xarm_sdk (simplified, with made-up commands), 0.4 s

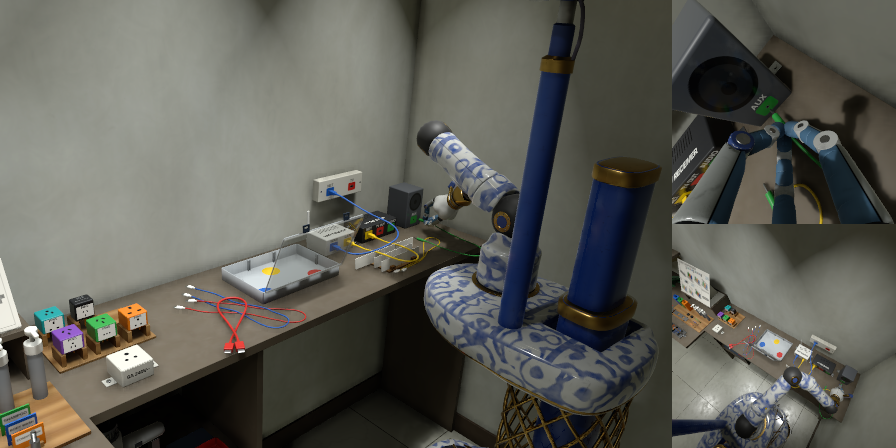R 601 -330 846, 74 -8 -67, -66 -28 -69, 0, tips 0 -6 148, 7 4 148, -6 4 148. Base. Camera -658 1169 1556, 71 -61 -36, -64 -77 5
arm.set_servo_cartesian([600.6, -329.8, 845.7, -134.0, -15.3, -82.1])
arm.set_gripper_position(0)
arm.move_thumb(0.0, -6.4, 147.8)
arm.move_index(7.0, 4.0, 148.1)
arm.move_middle(-6.0, 4.1, 148.5)
base.move(0.0, 0.0, 0.0)

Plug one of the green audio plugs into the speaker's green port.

arm.set_servo_cartesian([610.4, -326.1, 840.2, -134.0, -15.4, -83.6])
arm.set_gripper_position(2)
arm.move_thumb(0.0, -0.1, 144.9)
arm.move_index(-0.6, -0.4, 143.8)
arm.move_middle(1.6, -0.5, 144.1)
base.move(0.2, -0.1, 0.0)
